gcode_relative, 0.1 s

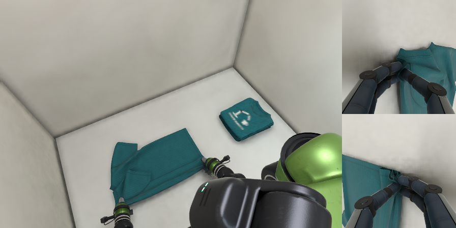R 382 -216 29, 47 0 -88, -86 -23 -45, 0, tips 0 -6 145, 12 7 146, -12 8 146. L 379 215 28, 46 0 -89, 86 -25 45, 0, tips 0 10 144, 12 -4 146, -12 -3 146. Base. Camera 41 99 1107, 53 -23 -82, -44 -90 -4

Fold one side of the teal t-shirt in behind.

T2 G91 G1 X-0.5 Y-0.2 Z-0.1 A0.0 B0.0 C0.0 S0.1
